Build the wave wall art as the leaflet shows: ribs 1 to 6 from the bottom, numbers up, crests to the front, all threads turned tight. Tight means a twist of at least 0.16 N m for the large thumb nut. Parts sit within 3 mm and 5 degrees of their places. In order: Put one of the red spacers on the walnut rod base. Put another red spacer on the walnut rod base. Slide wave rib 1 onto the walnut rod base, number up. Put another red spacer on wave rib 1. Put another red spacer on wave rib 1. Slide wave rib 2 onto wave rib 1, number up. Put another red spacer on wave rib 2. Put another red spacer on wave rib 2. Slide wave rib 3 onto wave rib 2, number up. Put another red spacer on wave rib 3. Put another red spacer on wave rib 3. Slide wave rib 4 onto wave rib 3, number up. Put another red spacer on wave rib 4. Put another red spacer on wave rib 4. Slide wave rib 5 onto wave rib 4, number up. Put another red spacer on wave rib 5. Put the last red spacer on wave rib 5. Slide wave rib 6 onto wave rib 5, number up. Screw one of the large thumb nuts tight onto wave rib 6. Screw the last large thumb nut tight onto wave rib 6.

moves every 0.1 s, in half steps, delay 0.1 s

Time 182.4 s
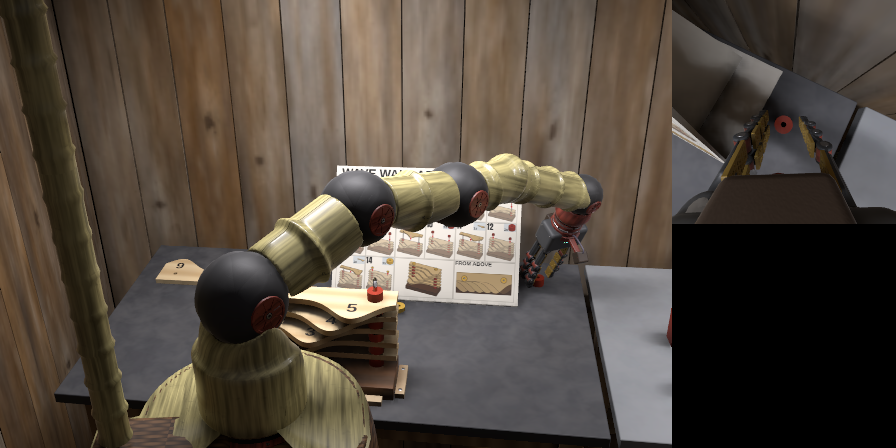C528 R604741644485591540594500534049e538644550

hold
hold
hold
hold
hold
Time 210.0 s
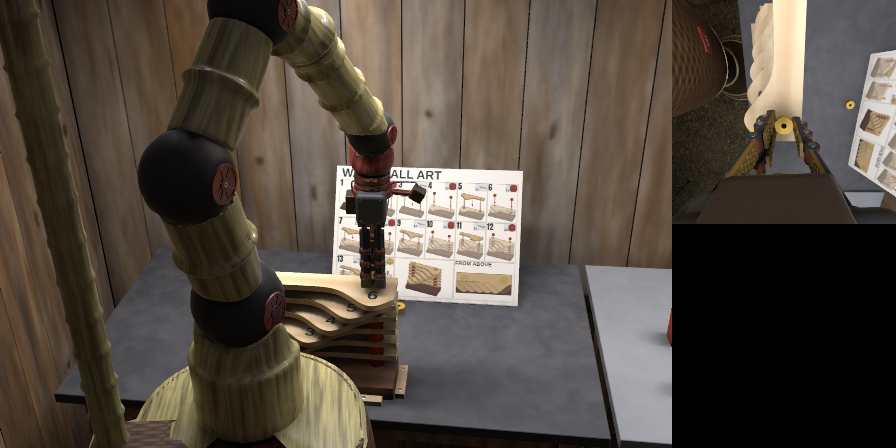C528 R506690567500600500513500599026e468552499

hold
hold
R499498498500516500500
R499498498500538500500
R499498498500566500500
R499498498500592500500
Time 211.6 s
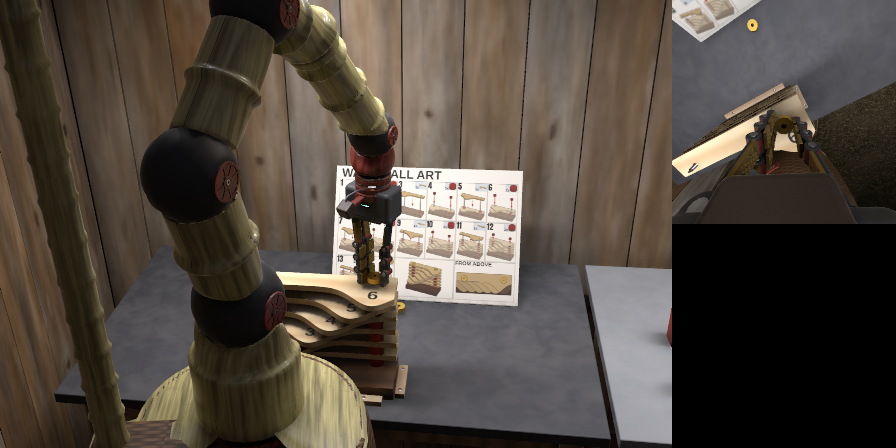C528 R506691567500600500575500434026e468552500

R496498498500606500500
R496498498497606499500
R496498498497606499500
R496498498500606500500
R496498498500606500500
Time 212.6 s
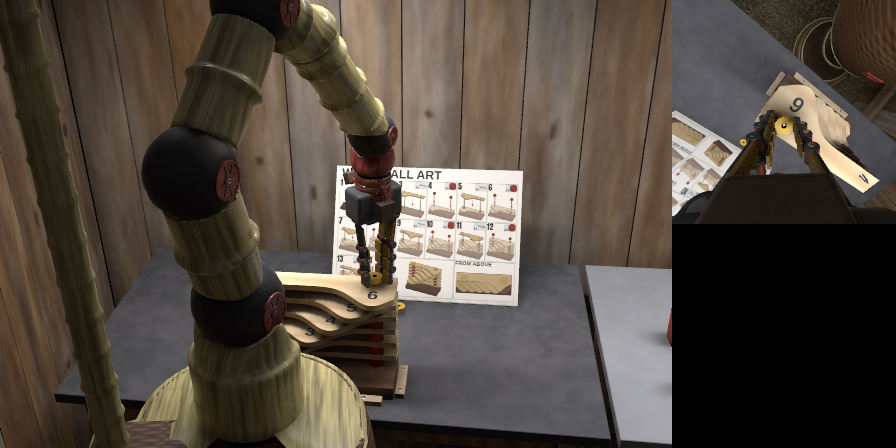C528 R506691567500600500409500459026e468551500

R497498499498588501500
R497498499500564500510
R497498499500536500509
hold
hold
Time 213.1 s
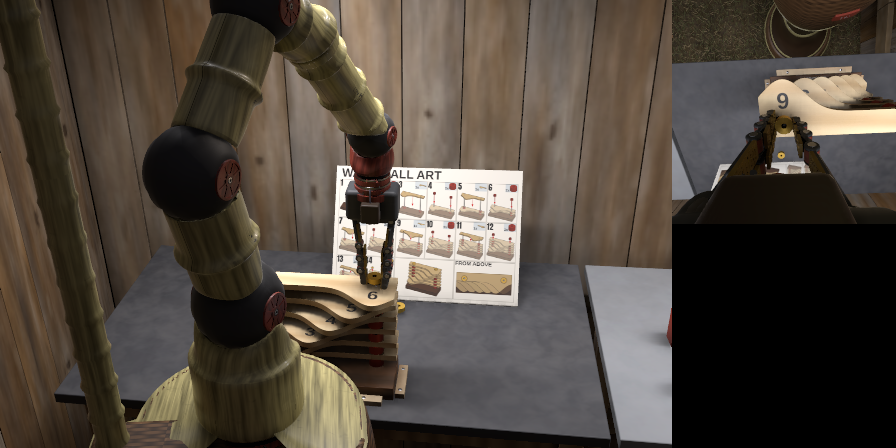C528 R506691567500600500402500518026e468551500

hold
hold
hold
hold
hold
hold
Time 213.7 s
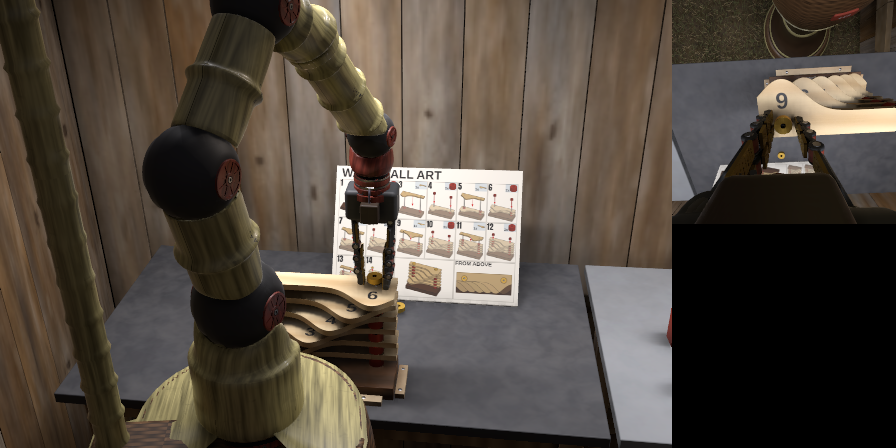C528 R506691567500600500402500518035e468551500

R501496497500496500500
R499496498500484500500
R499496498500464500500
R499496498501432502500
R499498498501404502500
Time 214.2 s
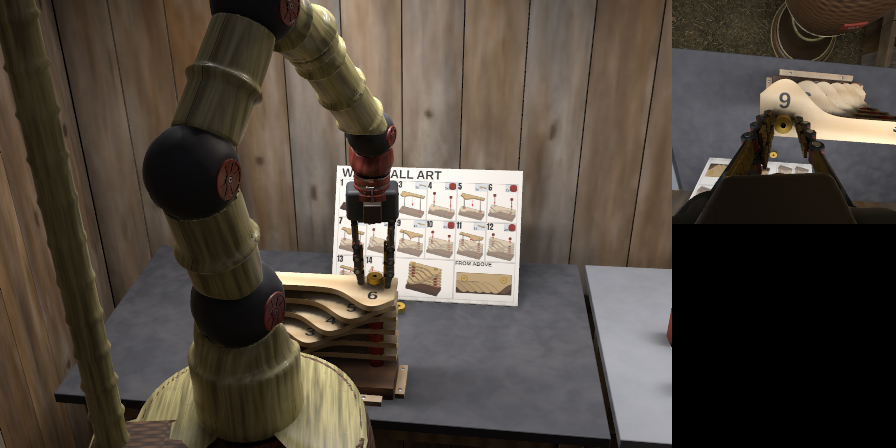C528 R506691567500600500400500498035e468551500

R501498497500392500500
R501498497500390500500
R499496498501390502500
R499496498501390502500
R501498497501390502500
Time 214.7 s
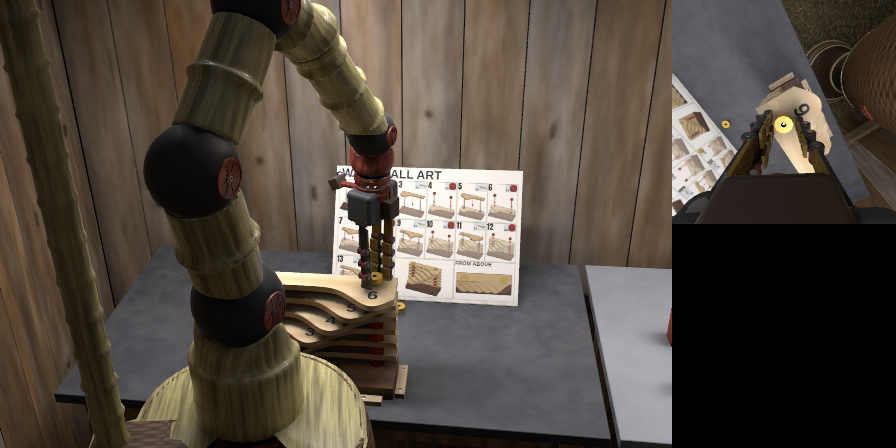C528 R506691567500600500458499409035e468551501

R501498497501388502500
R499498498500388500500
R499496498502390499500
R499496498501390502500
R499496498501390502500
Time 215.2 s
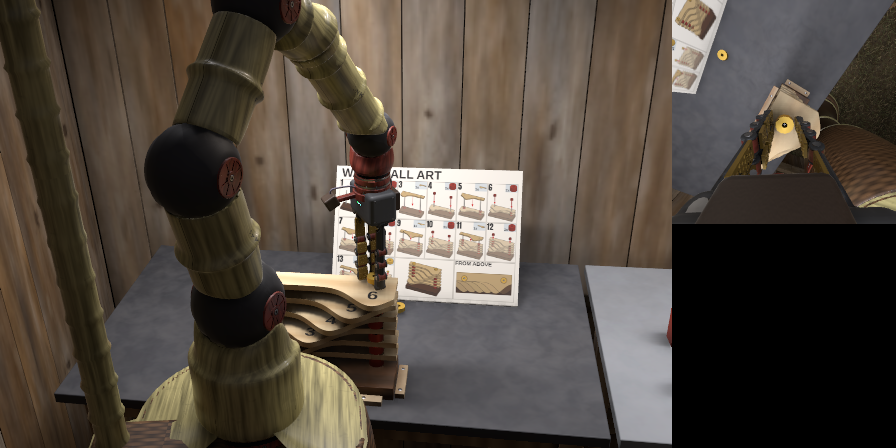C528 R506691567500600500557500418035e469550501

R499498498500390500500
R501498497500388500500
R501498497501388502500
R499498498501390502500
R499498498502390499500
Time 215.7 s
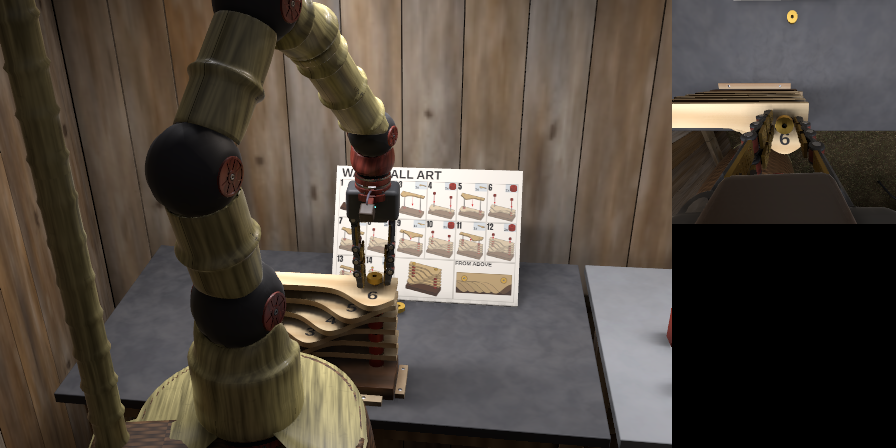C528 R506691567499600499600501508035e469550501

R499496498502390499500
R498496497501390502500
R498498497501390502500
R501498497500388500500
R501498497500388500500
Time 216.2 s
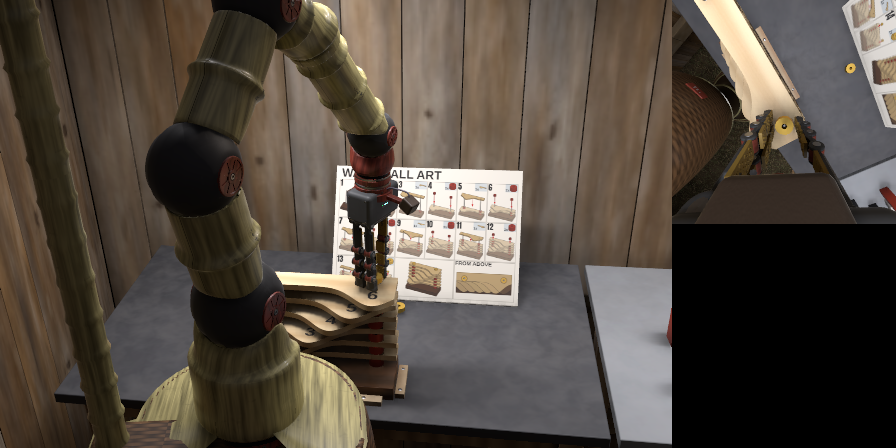C528 R506691567500600500544500590035e469550501

R499496498500390500500
R499496498501392502500
R499496498501396502500
R500498496503408501500
R498498497502442499500
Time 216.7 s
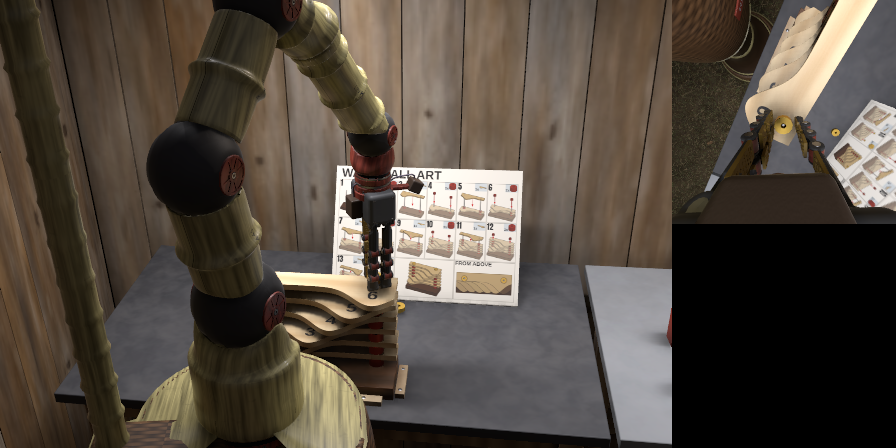C528 R506691568500600499457500590035e469550502

hold
R500496500500498500500
R502498499500500500483
R501498497
hold
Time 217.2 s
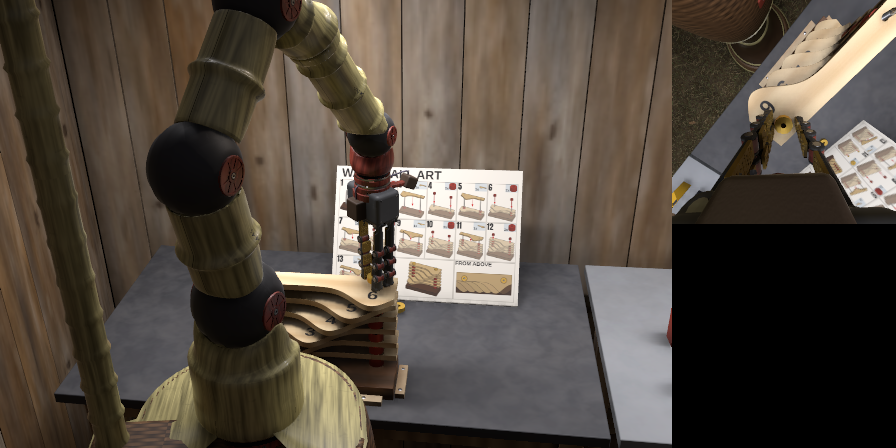C528 R506691567500600500442500582035e469550501

hold
hold
hold
hold
hold
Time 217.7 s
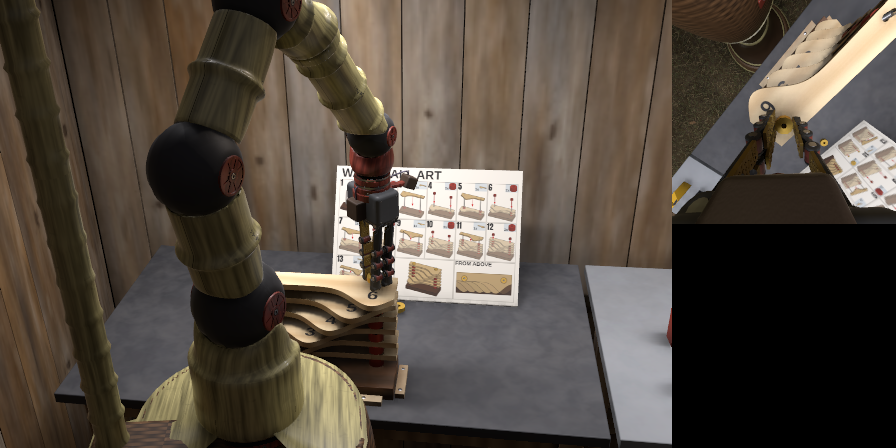C528 R506691567500600500442500582026e469550501

hold
hold
hold
hold
R499496498500516500500
R499496498500538500500
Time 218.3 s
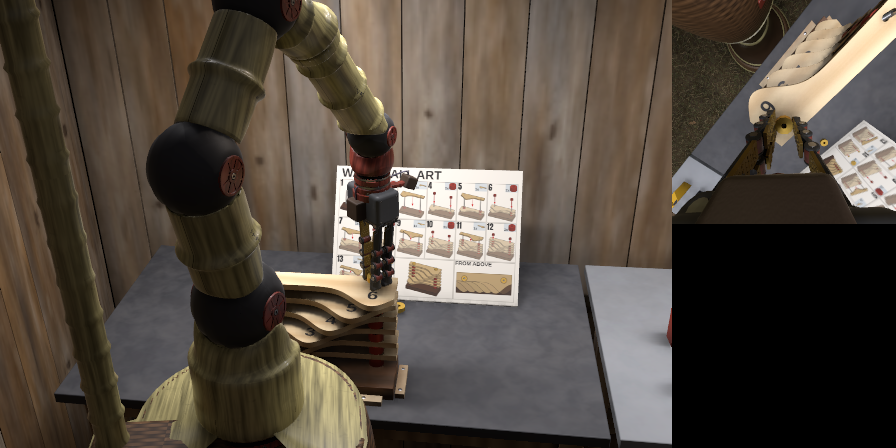C528 R506691567500600500446500584026e469550501

R499496498500570500500
R499498498500596500500
R499498498500608500500
R499498498500610500500
R499498498499610498500
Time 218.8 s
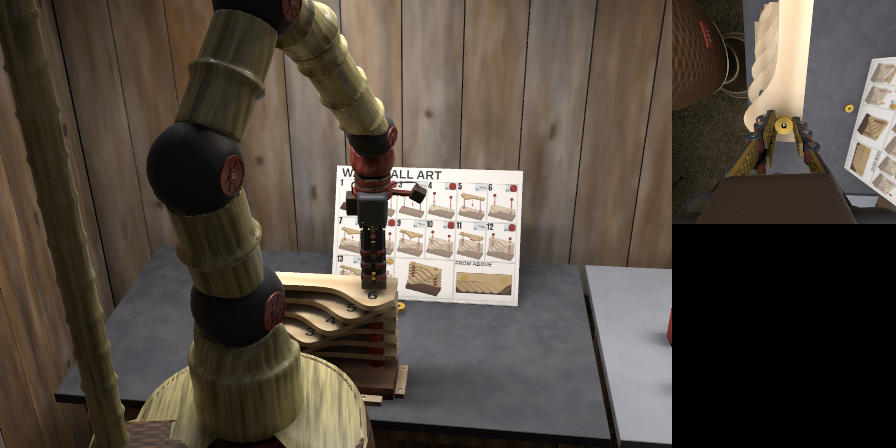C528 R506691567500600500518500598026e469550501

R499498498499610498500
R499498498500612500500
R499498498498612501500
R498498497498610501500
R498496497500610500500
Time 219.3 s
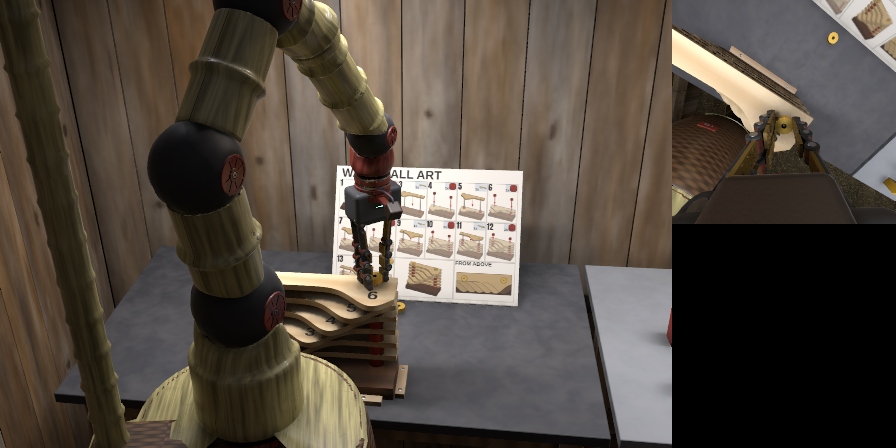C528 R506691567500600500594500534026e469549502

R498496497500612500500
R498496497498612501500
R498498497498610501500
R498498497500610500500
R496498498500612500500
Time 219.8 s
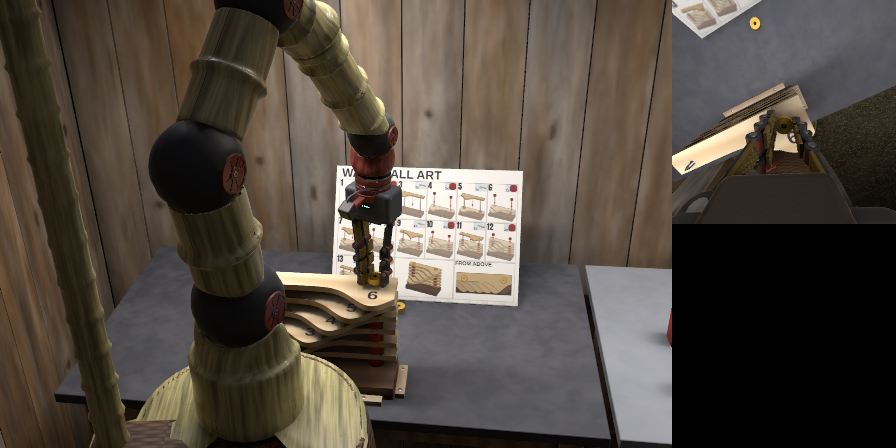C528 R506691567500600500577500437026e469549502

R496498498500612500500
R496498498499610498500
R496498498497610499500
R496498498498612501500
R496498498498612501500e501504502
